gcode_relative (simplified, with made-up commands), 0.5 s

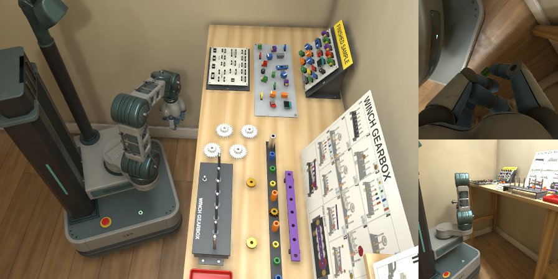R 313 83 498, 0 -1 -100, 93 -36 0, 0, tips 0 14 139, 17 0 160, 0 -20 98, -17 0 160. Base. Camera 178 -912 1725, 17 57 -81, 96 -29 -1

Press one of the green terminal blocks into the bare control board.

G91 G1 X0.0 Y0.0 Z49.9
